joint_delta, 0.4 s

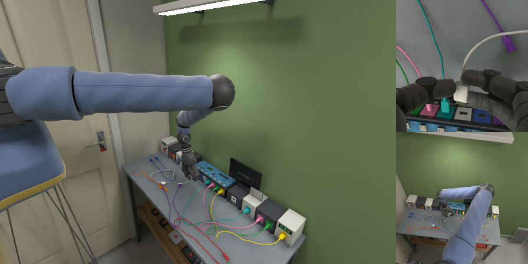R joints 89 31 -122 98 -67 -13 81, 734 -241 84, 5 -20 -98, 25 95 -18, 9, tips 0 -19 159, 15 9 162, -15 17 160. Torso joints 892. Base. Camera 36 -882 814, 69 60 -41, 66 -75 1

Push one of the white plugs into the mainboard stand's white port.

R477491491442532490423491t500517490i500484490m500487494 B500500500
